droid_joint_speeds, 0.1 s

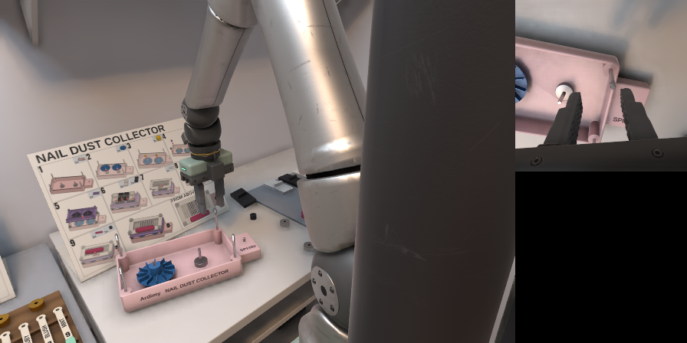R joints 17 24 7 112 -4 44 -8, 496 -90 122, 0 0 -100, 0 -100 0, 38. Torso joints 497. Base. Camera -109 265 492, 71 -59 -39, -65 -76 -5

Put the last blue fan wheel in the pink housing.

[0.45, 0.17, -0.09, -0.29, 0.04, 0.12, -0.58, 0.66, 0.000, 0.000, 0.000, 0.00]
